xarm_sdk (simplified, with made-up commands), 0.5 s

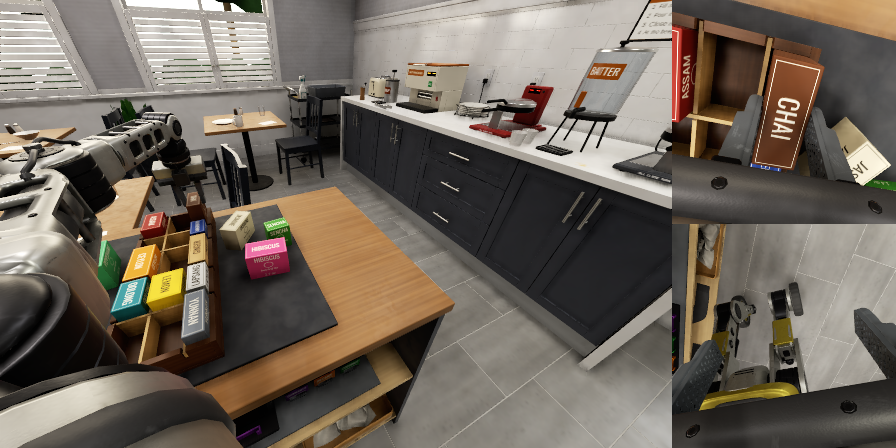R 291 -179 266, 0 0 -100, 0 -100 0, 110. L 364 730 127, 8 13 -99, 86 -50 0, 35. Base. Head 35 35. Camera 111 51 470, 66 47 -58, 58 -82 0
right.set_servo_cartesian([290.6, -179.0, 266.0, -179.9, 0.0, 0.0])
right.set_gripper_position(850)
left.set_servo_cartesian([364.1, 730.4, 127.3, 180.0, -8.6, 59.8])
left.set_gripper_position(271)
base.move(0.0, 0.0, 0.0)
head.move(35.4, 35.5)

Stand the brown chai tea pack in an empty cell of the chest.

right.set_servo_cartesian([290.6, -178.7, 266.0, -179.9, 0.0, 0.0])
left.set_servo_cartesian([363.0, 730.5, 88.9, 179.9, -8.6, 59.8])
left.set_gripper_position(253)
